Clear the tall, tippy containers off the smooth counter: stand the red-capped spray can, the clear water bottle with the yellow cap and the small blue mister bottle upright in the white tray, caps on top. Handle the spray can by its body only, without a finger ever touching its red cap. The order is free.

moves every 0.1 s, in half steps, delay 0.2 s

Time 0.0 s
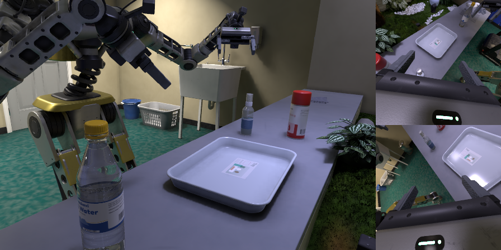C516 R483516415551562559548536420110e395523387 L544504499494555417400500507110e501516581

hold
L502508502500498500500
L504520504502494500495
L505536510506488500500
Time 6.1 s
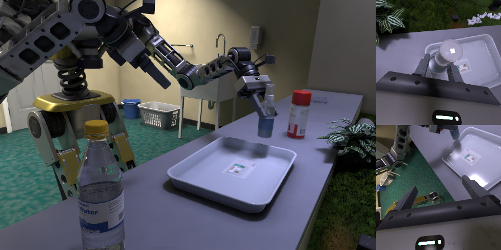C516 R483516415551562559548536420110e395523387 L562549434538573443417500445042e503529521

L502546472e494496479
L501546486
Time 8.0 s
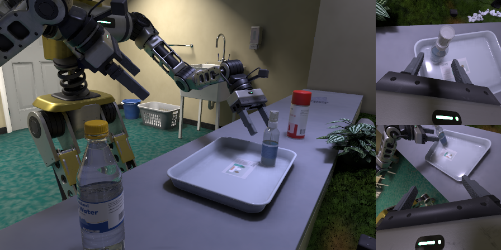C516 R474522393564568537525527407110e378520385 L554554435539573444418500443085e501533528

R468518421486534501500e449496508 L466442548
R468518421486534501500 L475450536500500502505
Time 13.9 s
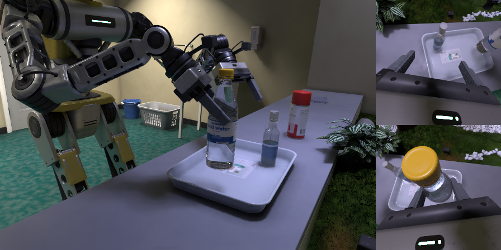C516 R526539393571569487481500402059e421527402 L546539448539573444418500443110e503533539

R504544506
R500534502
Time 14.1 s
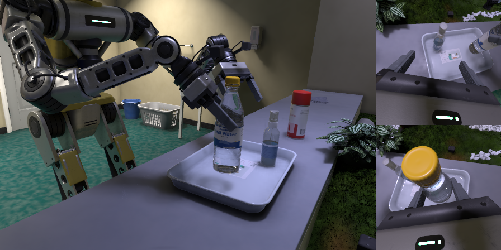C516 R529544396571569487482500402059e421529404 L546539448539573444418500443110e503533539

R498520500
R498514500500500500531
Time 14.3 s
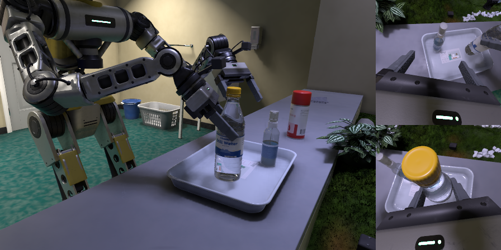C516 R530549396571569488483500402059e421530405 L546539448539573444418500443110e503533539

hold
hold
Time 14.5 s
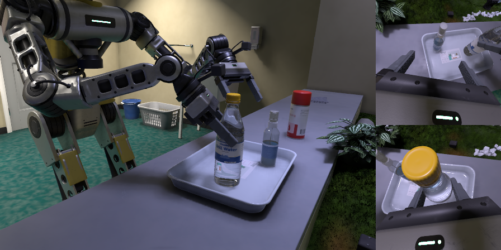C516 R530551396571569488483500402059e420530405 L546539448539573444418500443110e503533539

hold
hold
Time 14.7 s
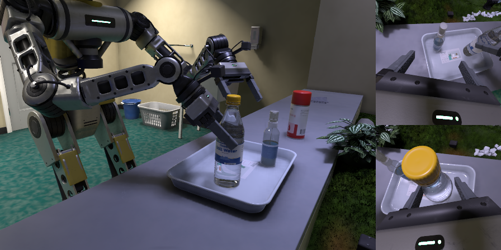C516 R530551396571569488483500401090e420530405 L546539448539573444418500443110e503533539

hold
R494498502 L509504511500498498500
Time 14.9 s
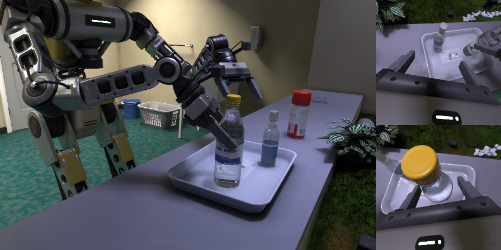C516 R530551396571569488483500402090e420530405 L546539448539573444418500443110e503533539

R486492503 L520508528498496498500
R471480506 L536512551494494496500e488510545
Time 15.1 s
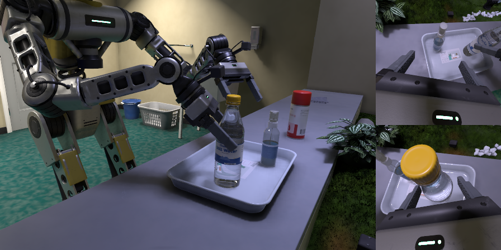C516 R529551397571569488483500402090e420531405 L546539448540573444418500442110e503533539

R459472507 L551518568493492491500
R445462510 L560522579489488489500
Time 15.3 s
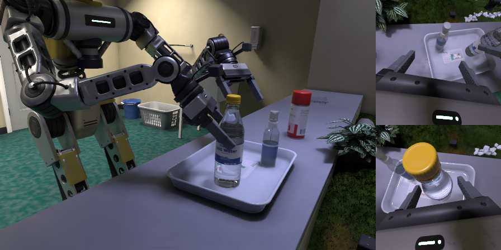C516 R527550397571569488483500402090e417531404 L549540452541572444419500441110e502534544

R435452513500500502508e459508483 L564524583487486489500
R431444513 L564522585487486487500
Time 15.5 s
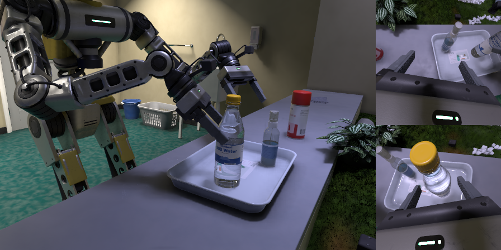C516 R522546398571569487482500402090e413532402 L555542460546568443421501438110e499535552

R433438513500500500509 L566522585487484487500
R443442510 L566522585487484487500
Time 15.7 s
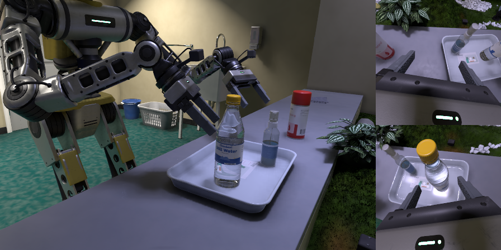C516 R514541399571569487482500402098e409532400 L562545470552563442425501434110e496535561

R457450509 L564524585487484487500
R473464506 L564524585487484487500
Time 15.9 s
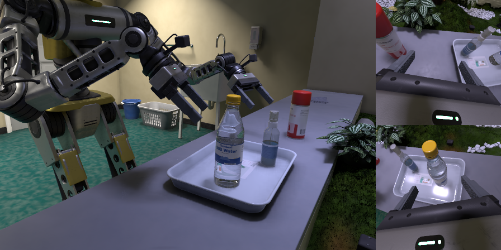C516 R507534400571569487482500402108e405532397 L569548479558557442429501429110e493535567

R484478503 L560522581489486489500
R492490501 L551518570493490491500
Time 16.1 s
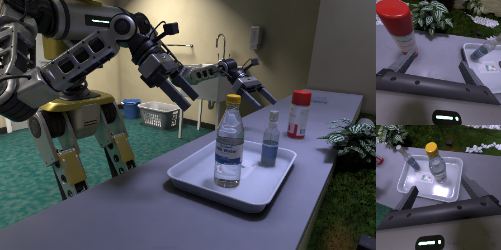C516 R503528401571569487482500402108e405530396 L577550489564552443434501425110e491535572

R498498500 L542514555494492494500
L527510538496494496500
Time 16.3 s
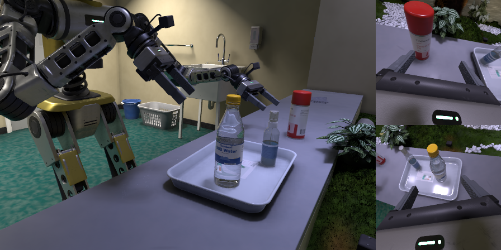C516 R501527402571569487482500402108e404530395 L584553499570546445438500422110e490533575

L516506523
hold
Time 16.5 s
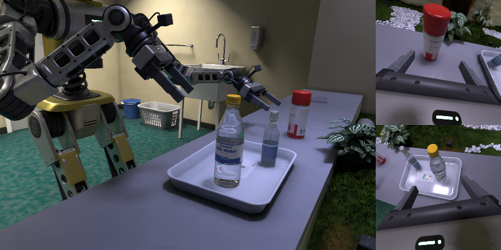C516 R501527402571569487482500402108e404530395 L587554503571544445439500421110e490533576

L502500500
L500500500
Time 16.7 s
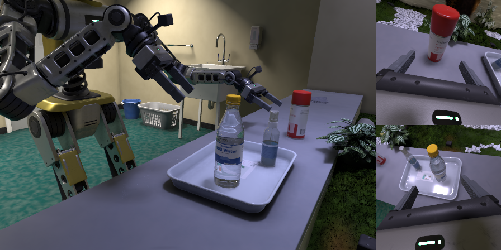C516 R501527402571569487482500402108e404530395 L588555505572544446440500420110e490532577

hold
L502502498
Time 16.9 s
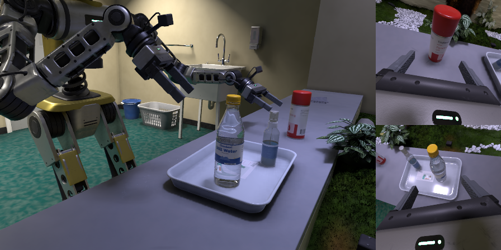C516 R501527401571569487482500402108e404530395 L588555505572544446440500420110e490532577

L509506493
L519512483
L536524471
